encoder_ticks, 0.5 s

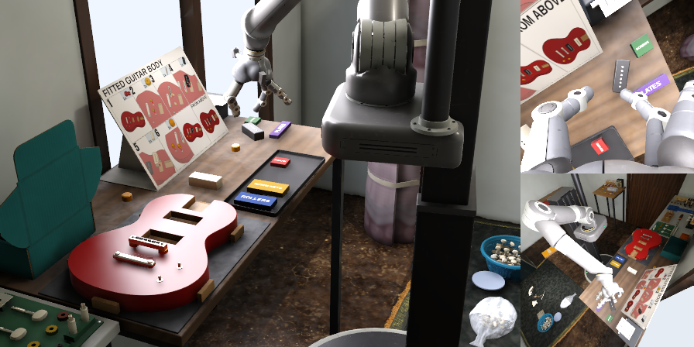R joints 83 54 49 109 116 -41 -24, 482 -405 109, 20 -17 -97, -69 -73 -2, 46, tips 0 -36 176, 30 125 157, 0 34 178, -30 125 157. Torso joints 841. Base. Camera -62 1448 855, 24 -86 -45, -97 -25 -3
2992,2660,2606,3294,3366,1582,1779,46,0,-36,176,30,125,157,0,34,178,-30,125,157,841,0,0,2048

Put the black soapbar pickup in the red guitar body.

2978,2729,2588,3198,3416,1531,1722,47,0,-36,176,30,125,157,0,34,178,-30,124,157,841,0,0,2048
